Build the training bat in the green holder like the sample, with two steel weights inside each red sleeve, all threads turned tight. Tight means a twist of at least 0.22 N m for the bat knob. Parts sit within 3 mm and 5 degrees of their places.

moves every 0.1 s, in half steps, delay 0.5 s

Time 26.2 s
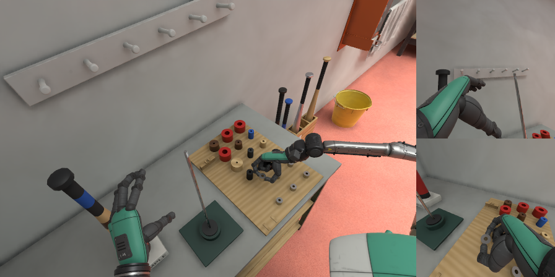C548 R528679359463584461427500569009t518529607i518563608m506545563r490541557l478541551e645639339 L458608306520544587546574452096t515512623i521394624m504394625r487393622l472396602e452651181

R452398482500504500500
R452398482500504500500e445442499
R452398482500504500500e444440493
R452396482500504500500e441442489
R452398482500504500500e437446486
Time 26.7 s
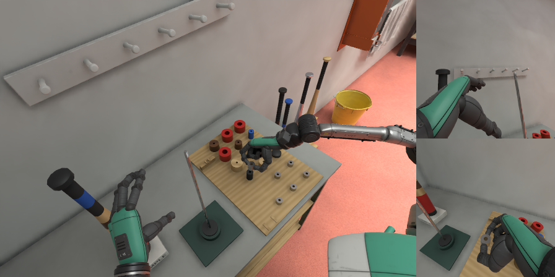C548 R515652355461584461430500571009t518529607i518563608m506545563r490542556l478541551e633627342 L458608306521544587546574452096t515512623i521394624m504394625r487393622l472396602e451652182

R452396482500506502500
R452398482
R450396480500504500500
R450398478502504500500
R448402468502504500500
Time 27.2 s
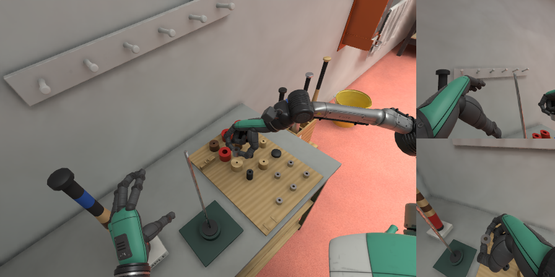C548 R503625350460584463432501573009t518529607i518563608m506545563r490542556l478541551e618613341 L458608306520544587546574452096t515512623i521394624m504394625r487393622l472396602e452652181

R443416453500504502500
R443432440500504502500e428460445
R454454441e447470452
R468474453e464480465
R483488472
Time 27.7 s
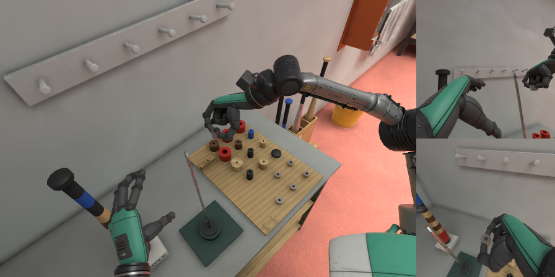C548 R490599345459584464435500576009t518529607i518563608m506545563r490542556l478541551e598600333 L458608306520544587546574452096t515512623i521394624m504394625r487393622l472396602e452652181

R494494489
hold
hold
hold
hold
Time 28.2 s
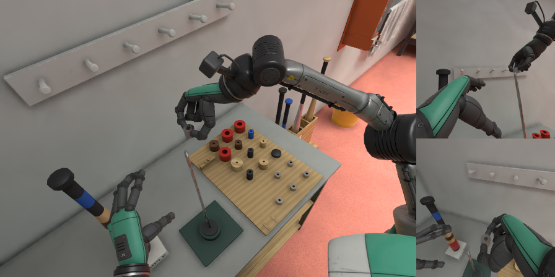C548 R479586331458584465436500577009t518529607i518563608m506545563r490542556l478541551e586594323 L458608306521544587546574452096t515512623i521394624m504394625r487393622l472396602e451652181

hold
R499496482
R498492464
R498492454
R500498462
R500504478
R501508492
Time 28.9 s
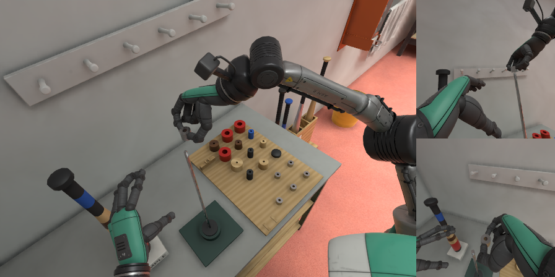C548 R478586331458584465436500577009t518529607i518563608m506545563r490542556l478541551e586594322 L458608306521544587546574452096t515512623i521394624m504394625r487393622l472396602e451652181

R502510498
R502512500
R502514500
R500514500
R500508500
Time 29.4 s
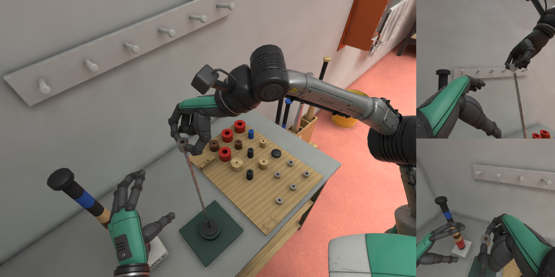C548 R478585322458584465436500577009t518529607i518563608m506545563r490542556l478541551e586592321 L458608306521544587546574452096t515512623i521394624m504394625r487393622l472396602e451652181

hold
hold
R502522500
R502548500
R502580500
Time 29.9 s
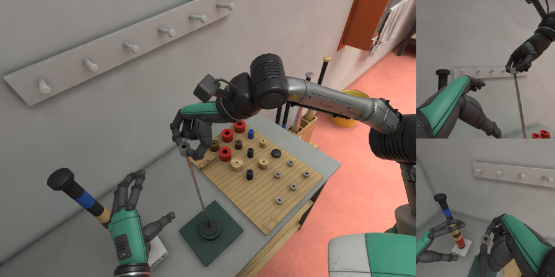C548 R478589322458584465436500577009t518529607i518563608m506545563r490542556l478541551e588593322 L458608306521544587546574452096t515512623i521394624m504394625r487393622l472396602e451652181

R502596502e533518529
R504608499e533520529
R504610499e527522528
R502612500e520522525
R502612500
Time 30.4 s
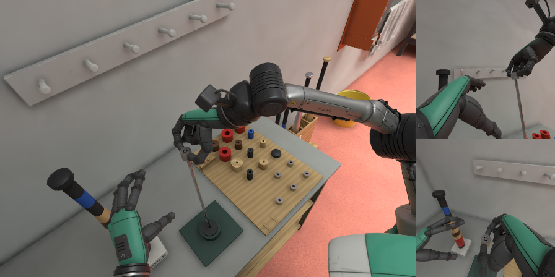C548 R478595322458584465436500577009t518529607i518563608m506545563r490542556l478541551e591595326 L458608306521544587546574452096t515512623i521394624m504394625r487393622l472396602e451652181

R502610500
R502610500
R502610500e501520516
R502610500e496518513
R502608500e492518512
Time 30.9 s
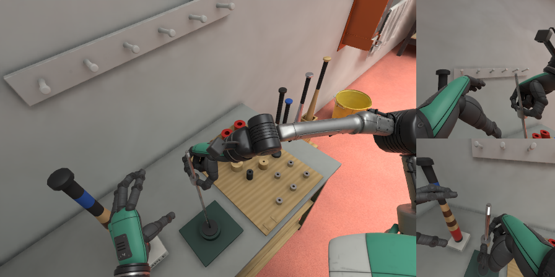C548 R478624322458584465436500577009t518530607i518563608m506545563r490542556l478541551e598600333 L459608306521544587546574452096t515512623i521394624m504394625r487393622l472396602e452652181

R502610500498500500500e486522512
R502610500
R502610500
R502608500
R502606500
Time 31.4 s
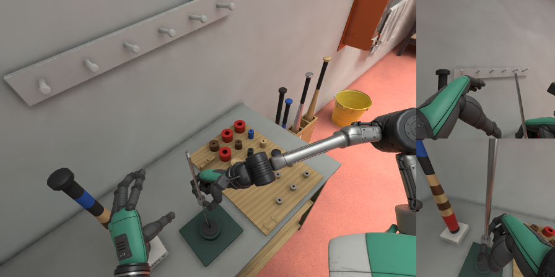C548 R478652323458584466436500577009t518530607i518563608m506545563r490542556l478541551e598606337 L458608306520544587546574452096t515512623i521394624m504394625r487393622l472396602e452652181

R502600500e477548520
R502590500
R502566500
R502540500
R500516500
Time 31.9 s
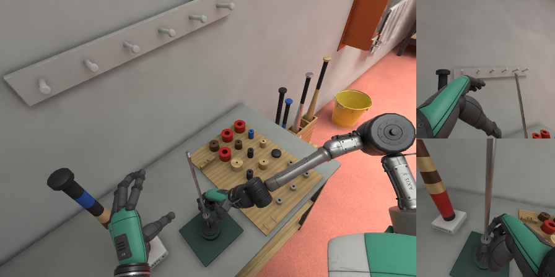C548 R478681323458584465436500577009t518530607i518563608m506545563r490542556l478541551e592616342 L458608306520544587546574452096t515512623i521394624m504394625r487393622l472396602e451652182

hold
hold
hold
Rt499504499i500494498
R502504502t499500500i500499500
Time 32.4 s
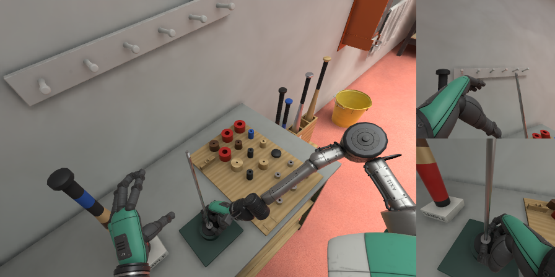C548 R478698323458584465436500577009t518530606i518563608m506545563r490542556l478541551e588624345 L458608306520544587546574452096t515512623i521394624m504394625r487393622l472396602e451652181

Rt500499500i500501500
R503500504t500498500i500502500
R517490515t500497500i500502500
R536480531t500497500i500503500
R559474547500504500500t499492500i499508499m500499504r500500503l500500502
R575472560500510500500t498491501i498510499m500498507r500499503l500499503e597500510
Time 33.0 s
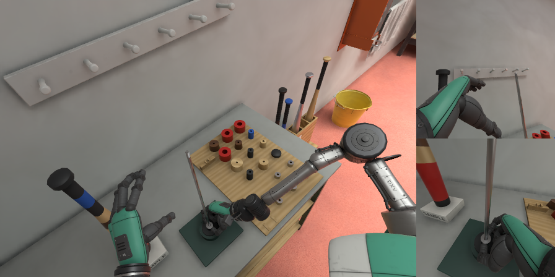C548 R478699323458584465436500577009t518530606i518563608m506545563r490542556l478541551e588625345 L458608306520544587546574452096t515512623i521394624m504394625r487393622l472396602e451652181

R579478562500520500500t498494500m500498507r500498507l501498506
R576486556500530500500i499503500m500500506r500500504
R568492545500536500500m500501504r500500503l500500503
R561496540500538500500m500501503r500500502l500500502
R557498539500540500500r500500502e549528500
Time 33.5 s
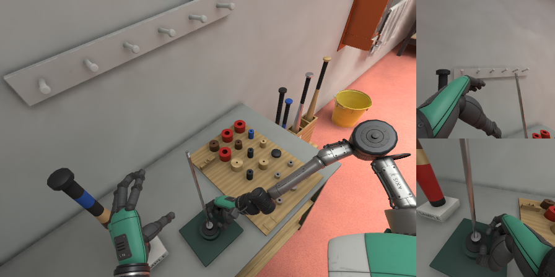C548 R487695330458584466438500578020t518522607i518570608m506544565r490542557l478541552e602623346 L458608306521544587546574452096t515512623i521394624m504394625r487393622l472396602e451652182

R557498539502540498500r500500502
R557498539502540498500l501500501
R557498539500538500500r500499501
R557500539500538500500r500499501
R557500539500540498500
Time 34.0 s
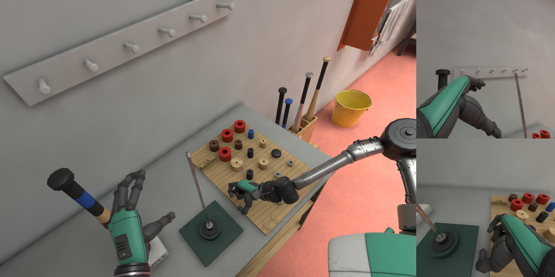C548 R505693343449583479462500592026t516518606i516575608m506544574r490541563l478540558e620628347 L458608306521544587546574452096t515512623i521394624m504394625r487393622l472396602e451652181

R557498539500540498500
R557498539500540500500e523502492
R555498539502538500500
R557500539502538498500
R564504546500536498500
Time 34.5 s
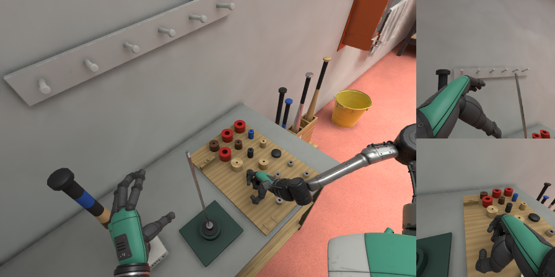C548 R520693354445584497495500600026t516518606i516575608m506544574r490540566l479539559e629633345 L459608306521544587546574452096t515512623i521394624m504394625r487393622l472396602e451652182

R571506551500532500500e548532486
R564508546500520500500e551536477
R551508536500510500500
R530504521
R514502510
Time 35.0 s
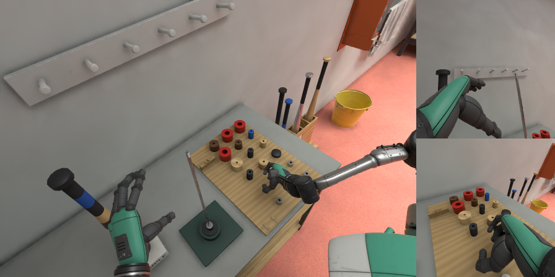C548 R535693365448584516529500596026t516518606i516575608m506544574r490540566l479539559e636635343 L458608306521544587546574452096t515512623i521394624m504394625r487393622l472396602e451652181

hold
hold
R502500500
hold
hold
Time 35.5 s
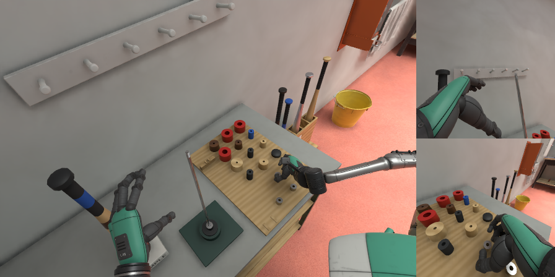C548 R548694374450584522541501591026t516518606i516575608m506544574r490540566l479539559e646641339 L459608306521544587546574452096t515512623i521394624m504394625r487393622l472396602e452652181

hold
hold
R500522502t501505500i501495500
R503544504
R505552503i500495500 L500500500
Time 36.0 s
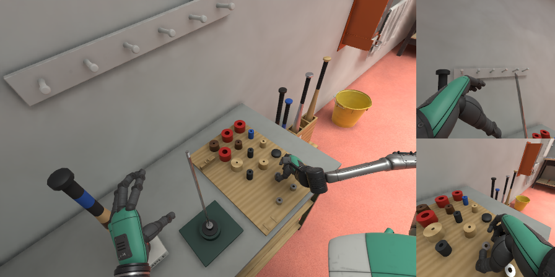C548 R548695374450584522541500591026t516518606i516575608m506544574r490540566l479539559e646641338 L458608306520544587546574452096t515512623i521394624m504394625r487393622l472396602e451652181

R505546503i500495500e496516503
R502536502i501495500e494516503
R502526500t500502500i501495500
R500514500t500503500i501495500
Rt500504500i500495500
Rt500504500i499500500
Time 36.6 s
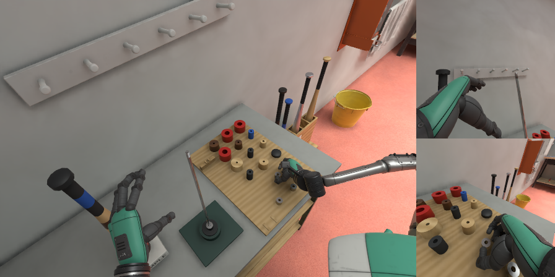C548 R549704375450584522541500591018t517523606i517569608m506544574r490540566l479539559e645644339 L458608306520544587546574452096t515512623i521394624m504394625r487393622l472396602e452652181

Rt500504500
Rt500501499i500497499
Rt500504498i501492497m500500498r500500498l500500498
Rt501507497i502490496m500500497r500500497
Rt501508497m500500497r500500497l501500497
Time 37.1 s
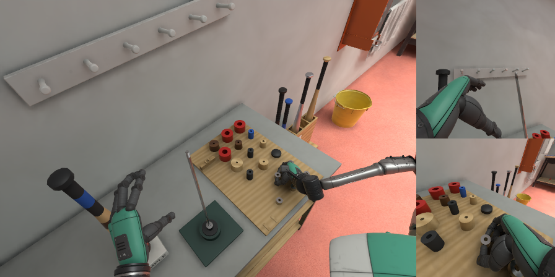C548 R549708375450584522541500591011t517528607i518563608m506544574r490540566l479539559e645645340 L458608306520544587546574452096t515512623i521394624m504394625r487393622l472396602e452651181

Rt501509496i502490495m500500497r500500497
Rm500500497r500500497l501501498
R502496500i502489495m500500497r500500497l500500498
R502476500m500500497r500500497l500500498
R500448498
R493418497502496500500m500500497r500501498l500501498
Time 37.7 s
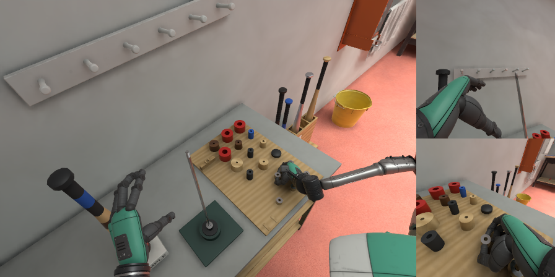C548 R549708375450584522541500591009t518529606i518562608m506544571r490540563l479539557e645645340 L458608306520544587546574452096t515512623i521394624m504394625r487393622l472396602e452651181

R485400492502492500500
R474392488500486500500
R463394482500482498500m500501498r500501498l500501498
R452400478500476498500e483462505
R445404475500472500500e477458508
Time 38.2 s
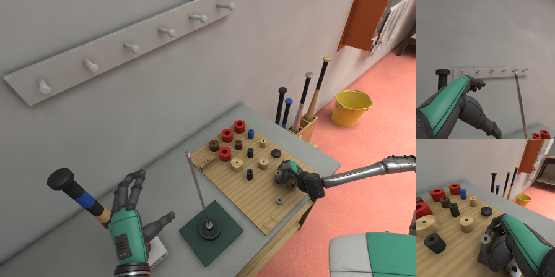C548 R549701375450584522541500591008t518530607i519562608m506544566r490540559l479540554e646644338 L458608306521544587546574452096t515512623i521394624m504394625r487393622l472396602e452651181

R443404473500470500500r499502499e475460508
R441404473500470500500e469460509
R441406473500470500500e469456507
R441406473500468500500e464458506
R441406473500468500500e462458504
